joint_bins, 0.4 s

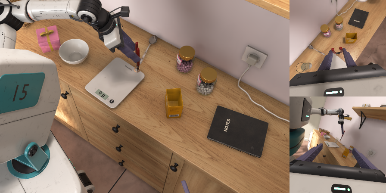R joints -18 33 48 130 129 -83 117, 309 -234 230, 36 93 -7, 91 -33 25, 128. L joints 115 55 -92 104 -82 77 24, 535 209 249, 45 -25 -86, -45 -89 2, 44. Torso joints 281. Camera 139 -365 1100, 32 41 -86, 80 -60 1

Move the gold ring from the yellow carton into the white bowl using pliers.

128 128 128 128 128 128 128 255 135 181 131 155 120 146 135 76 128
